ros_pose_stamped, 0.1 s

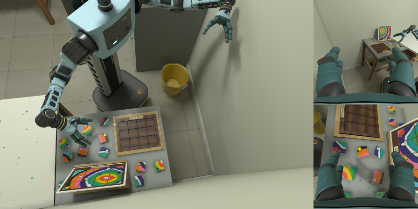R 263 -472 898, 59 30 -75, 67 -70 24, 112, tips 19 -66 131, 19 66 131, -19 66 131, -19 -66 131. L 521 314 1130, 30 -93 -23, -94 -32 9, 112, tips 19 66 131, 19 -66 131, -19 -66 131, -19 66 131. Base. Camera 652 -490 1939, -17 33 -93, 80 59 6
right_pose: {position: {x: 0.2633, y: -0.4721, z: 0.8982}, orientation: {x: -0.853, y: -0.386, z: -0.352, w: 0.016}}
right_gripper: {position: 0.1117}
right_thumb: {thumb_x: 0.0186, thumb_y: -0.0660, thumb_z: 0.1311}
right_index: {index_x: 0.0186, index_y: 0.0658, index_z: 0.1312}
right_middle: {middle_x: -0.0186, middle_y: 0.0658, middle_z: 0.1312}
right_ring: {ring_x: -0.0186, ring_y: -0.0659, ring_z: 0.1311}
left_pose: {position: {x: 0.5210, y: 0.3136, z: 1.1305}, orientation: {x: 0.656, y: -0.432, z: 0.482, w: 0.388}}
left_gripper: {position: 0.1117}
left_thumb: {thumb_x: 0.0186, thumb_y: 0.0661, thumb_z: 0.1310}
left_index: {index_x: 0.0186, index_y: -0.0662, index_z: 0.1310}
left_middle: {middle_x: -0.0186, middle_y: -0.0662, middle_z: 0.1310}
left_ring: {ring_x: -0.0186, ring_y: 0.0662, ring_z: 0.1310}
base: {forward: 0.0000, left: 0.0000, turn_left: 0.000}

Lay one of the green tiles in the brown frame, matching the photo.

right_pose: {position: {x: 0.1914, y: -0.4927, z: 0.8919}, orientation: {x: -0.908, y: -0.260, z: -0.324, w: 0.050}}
right_thumb: {thumb_x: 0.0186, thumb_y: -0.0658, thumb_z: 0.1312}
right_index: {index_x: 0.0186, index_y: 0.0657, index_z: 0.1312}
right_middle: {middle_x: -0.0186, middle_y: 0.0657, middle_z: 0.1312}
right_ring: {ring_x: -0.0186, ring_y: -0.0657, ring_z: 0.1312}
left_pose: {position: {x: 0.5213, y: 0.3137, z: 1.1301}, orientation: {x: 0.656, y: -0.432, z: 0.483, w: 0.388}}
